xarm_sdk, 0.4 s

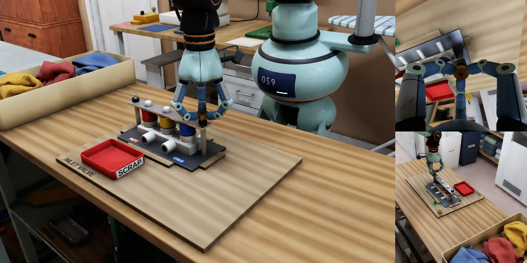R 573 140 114, 0 0 -100, 73 68 0, 21, tips 0 -18 132, 16 9 132, -16 8 132. Base. Camera 1068 603 436, -64 -62 -46, -68 73 -4
arm.set_servo_cartesian([573.3, 139.8, 113.7, -179.8, -0.1, 132.8])
arm.set_gripper_position(125)
arm.move_thumb(0.0, -18.5, 131.8)
arm.move_index(15.8, 9.4, 132.1)
arm.move_middle(-16.3, 8.5, 132.1)
base.move(0.0, 0.0, 0.0)

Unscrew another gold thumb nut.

arm.set_servo_cartesian([572.4, 140.1, 114.7, -179.9, -0.1, 188.7])
arm.set_gripper_position(37)
arm.move_thumb(0.0, -12.5, 127.8)
arm.move_index(6.3, 2.6, 125.2)
arm.move_middle(-6.1, 4.6, 126.0)
